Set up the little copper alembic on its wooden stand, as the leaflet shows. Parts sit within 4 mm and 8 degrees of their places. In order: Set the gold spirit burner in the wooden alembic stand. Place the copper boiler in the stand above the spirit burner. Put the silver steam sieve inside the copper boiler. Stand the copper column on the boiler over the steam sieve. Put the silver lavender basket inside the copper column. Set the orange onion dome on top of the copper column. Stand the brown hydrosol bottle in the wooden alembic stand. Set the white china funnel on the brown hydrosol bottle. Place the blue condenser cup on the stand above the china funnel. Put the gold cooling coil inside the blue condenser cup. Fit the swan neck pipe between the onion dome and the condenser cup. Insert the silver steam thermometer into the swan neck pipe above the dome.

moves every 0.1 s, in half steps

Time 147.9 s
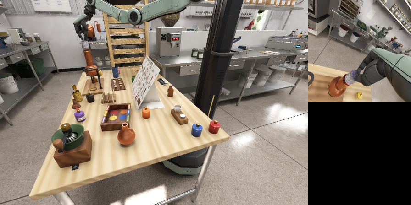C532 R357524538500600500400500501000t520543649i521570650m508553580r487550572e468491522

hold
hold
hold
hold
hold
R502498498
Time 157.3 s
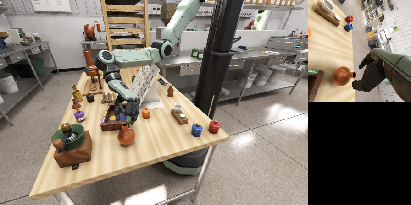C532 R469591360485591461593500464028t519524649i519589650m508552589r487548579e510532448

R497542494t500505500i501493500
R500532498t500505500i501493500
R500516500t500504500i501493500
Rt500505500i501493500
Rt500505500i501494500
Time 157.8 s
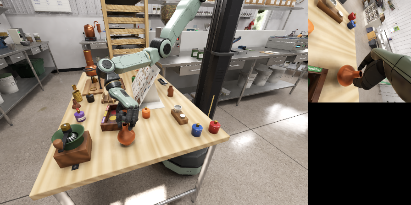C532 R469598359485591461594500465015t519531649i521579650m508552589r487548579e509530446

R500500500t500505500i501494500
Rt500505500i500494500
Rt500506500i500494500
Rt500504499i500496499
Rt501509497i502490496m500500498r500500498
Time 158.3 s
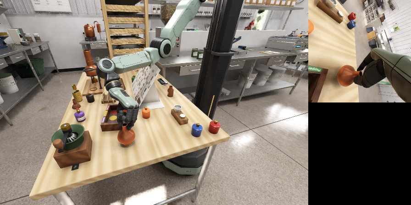C532 R469597359485591461594500465008t519536650i521574651m508552589r487548579e509530446

Rt501515495i502485494m500500496r500500496
Rt501516495i502484494
Rm500500496r500500496
Rm500500496r500500497
Rm500500496r500500497
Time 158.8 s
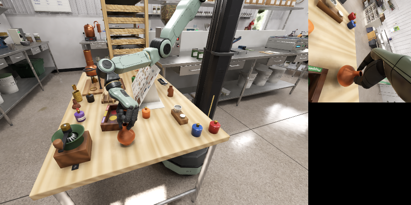C532 R469598359485591461594500465007t520537649i521572650m508553584r487549574e509530446

Rm500500496r500501497
hold
R500498500m500500496r500501497
R500490500
R498480502m500501497r500501497
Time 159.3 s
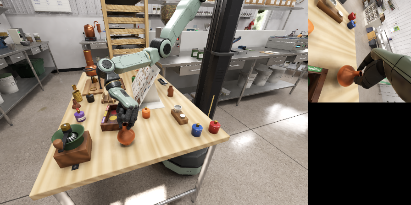C532 R469597359485591461594500465007t520537649i521572650m508553578r487550570e509530446

R493466509500502498500
R484454517500506498500
R468446531500510500500
R455446547500512500500
R442446559500516500500
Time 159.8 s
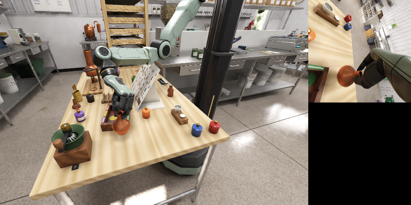C532 R462585366482591462591500458007t520537649i521572650m508554576r487551568e508533451

R437446564500518500500
R436448569500520500500
R436452570500522500500
R436456572500522500500
R437456574502520500500
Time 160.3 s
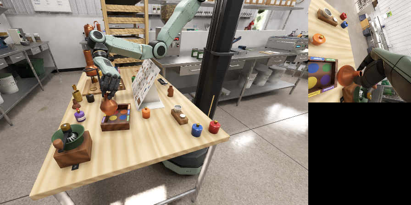C532 R444571385475590465581500441007t520537649i521572650m508554576r487551568e503535462

R439458578502522500500
R439460580500522500500
R442464582500522500500
R444466583500524500500
R446468585502524500500
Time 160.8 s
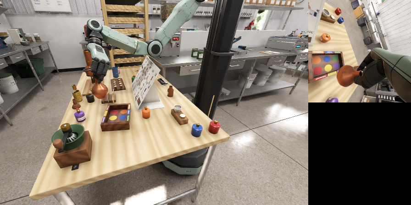C532 R427561408469591471567499425007t520537649i521572650m508554576r487551568e497534472

R446468585502524500500
R446466585500524500500
R449466587500524500500
R449466587500526500500
R449466587502526500500
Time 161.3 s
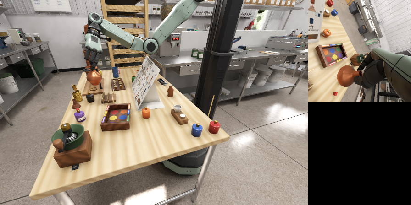C532 R412552432464591479547499412007t520537649i521572650m508554576r487551568e491532483

R449464587502524502500
R449464587500524502500
R451464586500526500500
R450462586502526500500
R450462586502526500500
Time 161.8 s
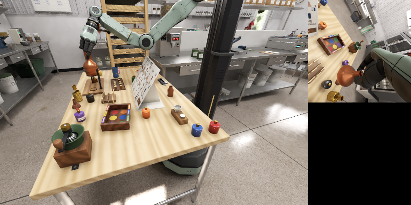C532 R397542456460591489525499403007t520537649i521572650m508554576r487551568e485526494

R452462584500524500500
R452460586500524502500
R453460588500526502500
R453462588502526500500
R453462588502526500500
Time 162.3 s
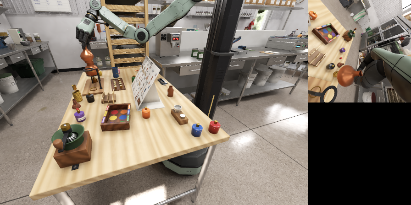C532 R384532481459591499501499400007t520537649i521572650m508554576r487551568e478517505

R455462588500526502500
R457464590500526502500
R457464590500526502500
R457466591502528500500
R457468591502528500500
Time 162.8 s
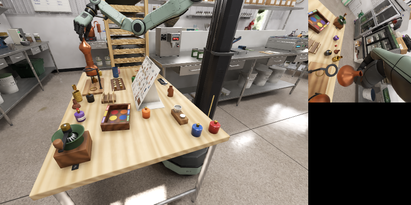C532 R371523507461591509476499403007t520537649i521572650m508554576r487551568e473505516

R455470592500526502500
R458474593500526502500
R459480591502526502500
R465490578502524502500
R473502561500518502500
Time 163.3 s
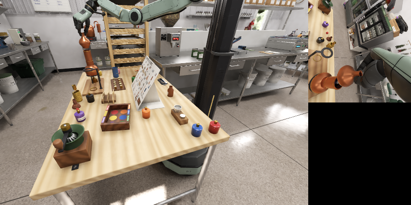C532 R360517532464591519453500412007t520537649i521572650m508554576r487551568e469489526

R485510533500510502500
R494510513
R498506500502502502500
hold
hold
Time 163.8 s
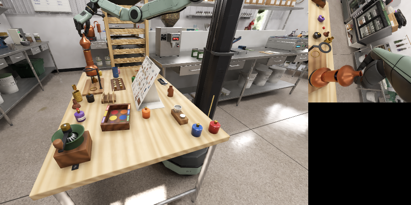C532 R358519537464591521448500414007t520537649i521572650m508554576r487551568e469487528

hold
hold
R500502500
R502504500500500502500
R502508498499500504500
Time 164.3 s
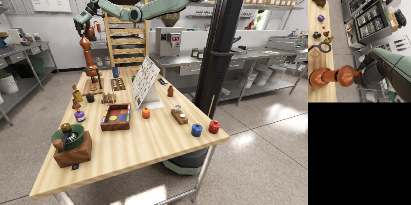C532 R358520537464591521448499414007t520537649i521572650m508554576r487551568e469488527

R502510498499500504500
R502508500
R500508500500500502500
R500510500
R502510500
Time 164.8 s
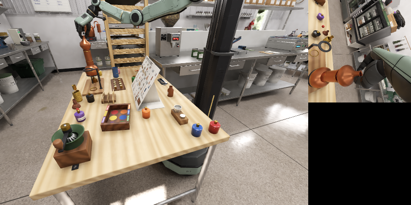C532 R358523537462590521448498414007t520537649i521572650m508554576r487551568e470492527

R502508500
R500508500
R500506498
R502504498
hold
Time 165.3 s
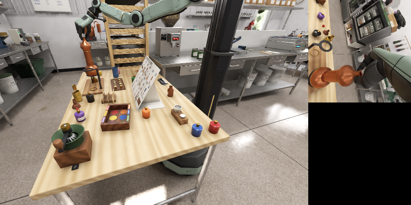C532 R358525537462590521448498414007t520537649i521572650m508554576r487551568e470493527

hold
hold
R502498502
R504498501
hold
hold
